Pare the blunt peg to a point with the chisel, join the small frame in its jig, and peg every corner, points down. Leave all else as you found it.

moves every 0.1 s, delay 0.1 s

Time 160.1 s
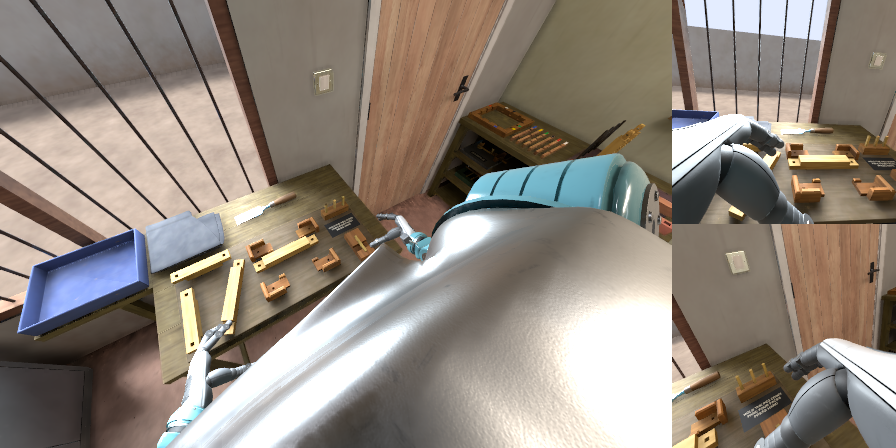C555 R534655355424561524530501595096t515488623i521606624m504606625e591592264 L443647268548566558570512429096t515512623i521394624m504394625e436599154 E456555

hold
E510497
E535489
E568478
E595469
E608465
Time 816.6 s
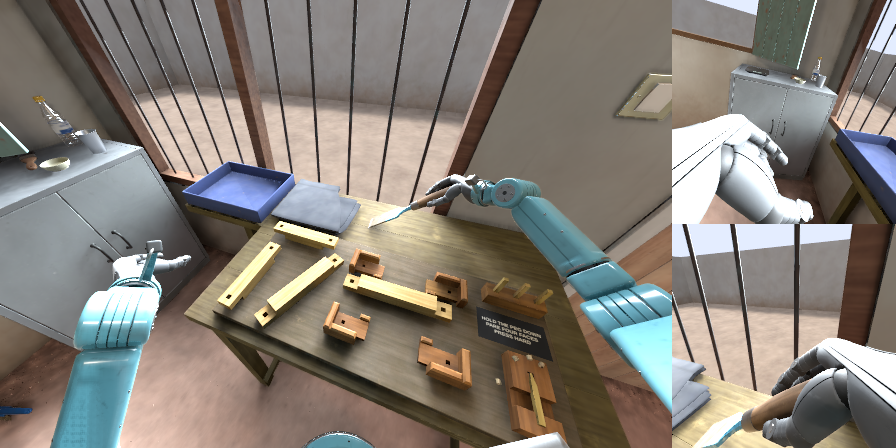C543 R574604390434570527530491595025t511522624i521561624m503564625e606578283 L409597327510558581599500488031t515485625i515421626m507457574e418612227 E491543

R511513496502501508500
R505507498501501504500
R502503499
hold
Rt505524493
hold
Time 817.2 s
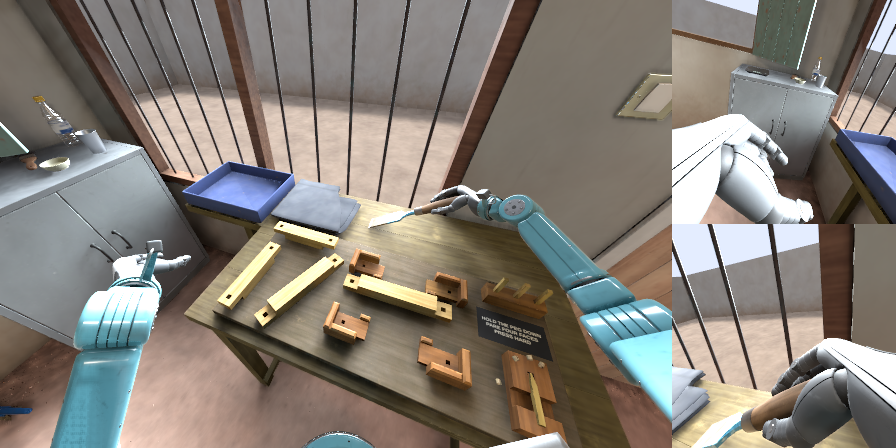C543 R578608389428563530532492594025t511522624i521560624m503564625e606582279 L409597327510558581599500488031t515485625i515421626m507457574e418612227 E491543

R502503499
R506509498
R509516497
R510521496
R509522496
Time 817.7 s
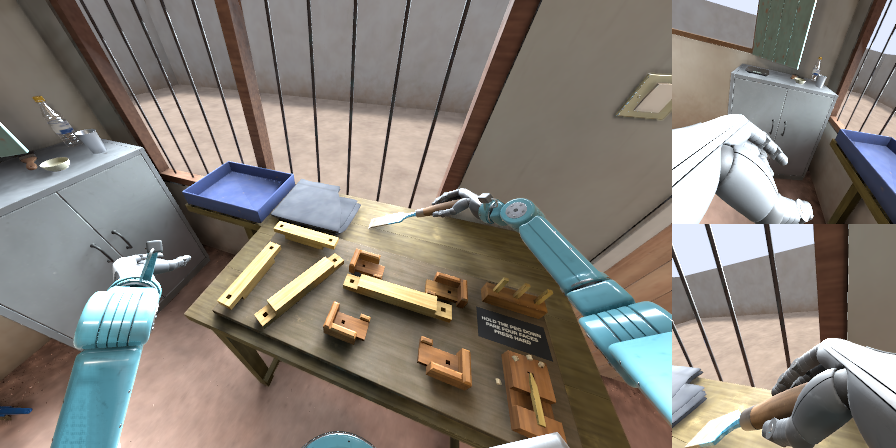C543 R580612388428563530532492594025t511522624i521560624m504564625e605583279 L409596327510558581599500488031t515485625i515421626m507457574e418612227 E491543

R509522497
R507518497
hold
R501502500
Rt506524494m501489495
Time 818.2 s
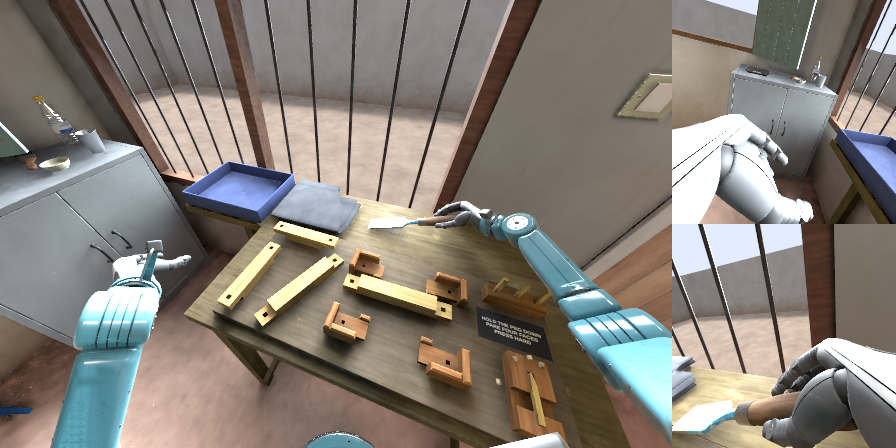C543 R583621387428563530532492594025t511522624i521560624m504564626e603586278 L409597327510558581599500488031t515485625i515421626m507457574e418612227 E491543

R500500500499500499500
hold
hold
R503509499
R506518498
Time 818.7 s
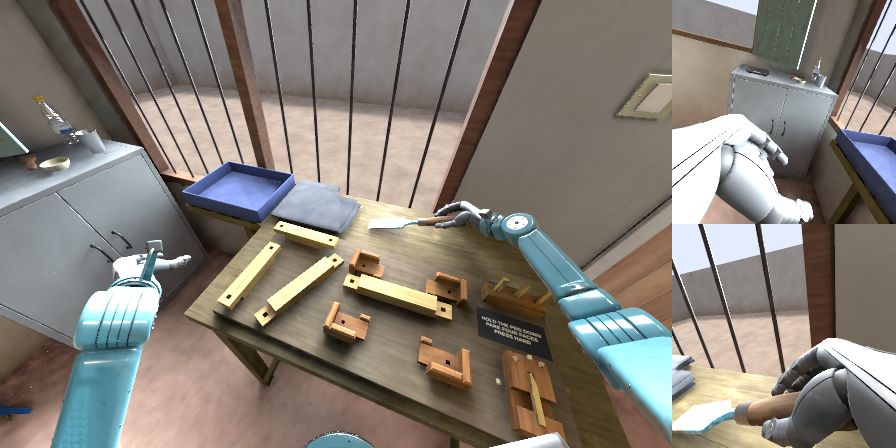C543 R584621387428563530532492594025t511522624i521560624m504564626e603586278 L409596327510558581599500488031t515485625i515421626m507457574e418612227 E491543

R506523498
R505521499
R503519499
R503516499
R502512500
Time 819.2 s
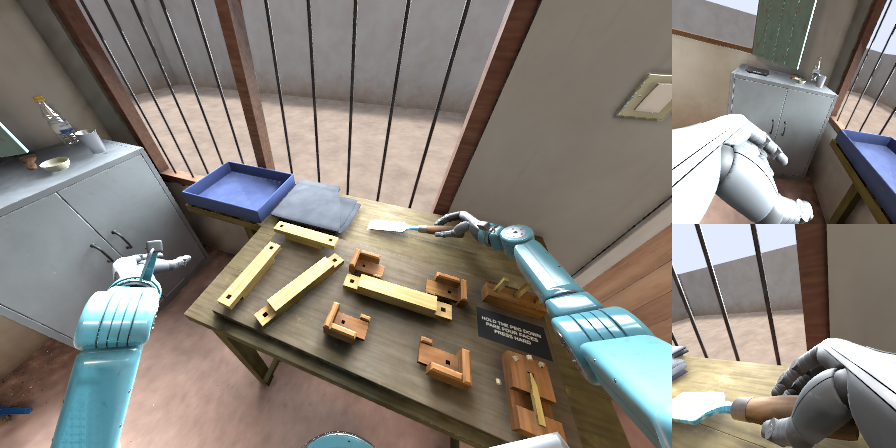C543 R586631386428563530532492594025t512522624i521559624m504564626e598588280 L409597327510558581599500488031t515485625i515421626m507457574e418612227 E491543

R501509500
R500506500
hold
Rt505525493i499492497
hold
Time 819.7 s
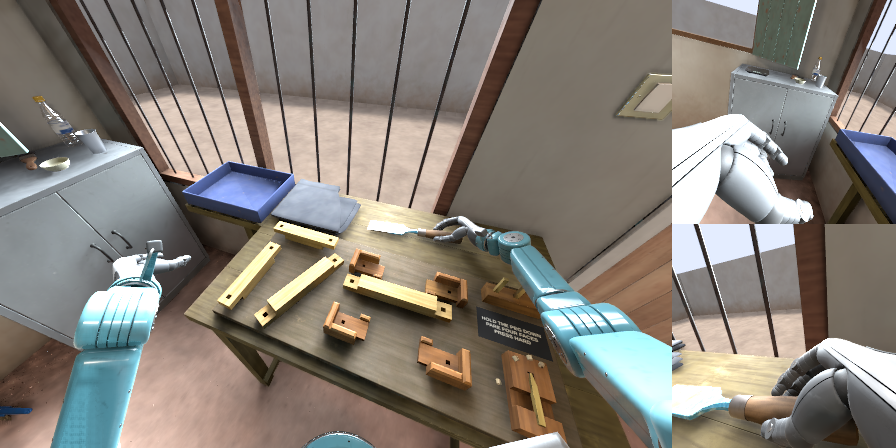C543 R587636386428563530532492594025t512522624i521559624m504564626e596589282 L409596327510558581599500488031t515485625i515421626m507457574e418612227 E491543

hold
R500501500498500496500
R500502500497500492500
R499502501496500490500
R499502501496500491500
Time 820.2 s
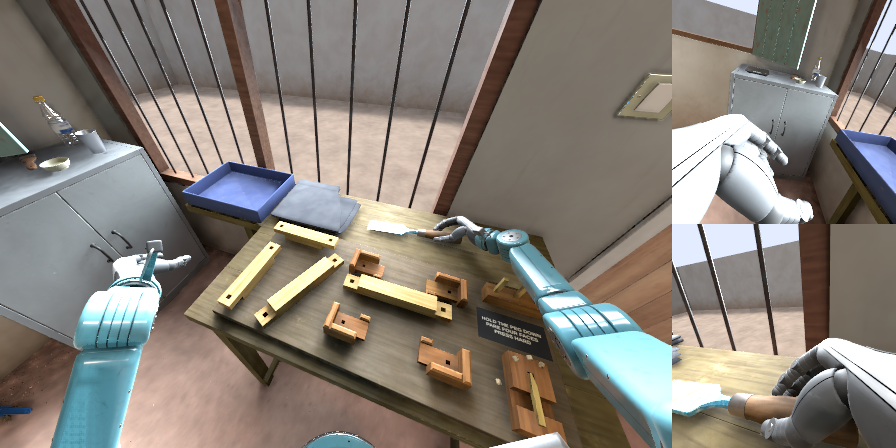C543 R587636386431567528531492595025t513522624i521560623m504564626e597589282 L409597327510558581599500488031t515485625i515421626m507457574e418612227 E491543

R500501500
R500502500499500498500
R500502500
hold
hold
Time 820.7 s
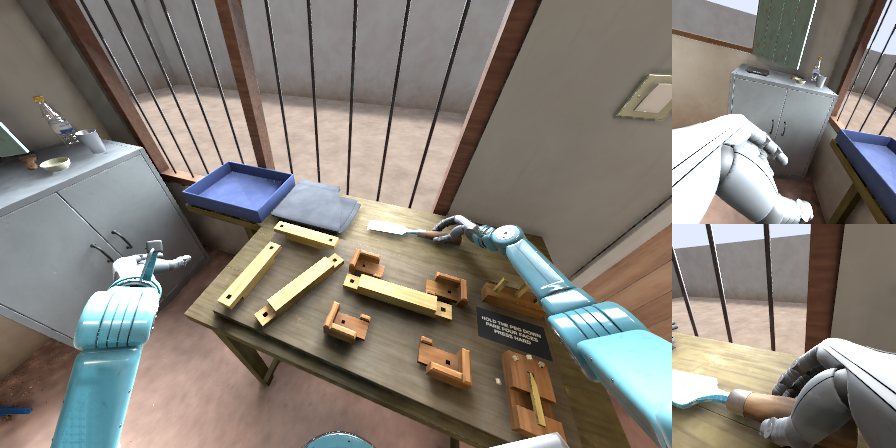C543 R586637386437573526531493595025t513522624i521560623m504564626e598588282 L409597327510558581599500488031t515485625i515421626m507457574e418612227 E491543

R500500500
hold
Rt503525493i499492498m501488494
hold
R501501501500500500500t501515497i500495499m500493497
Rt500503500i500499500m499499500
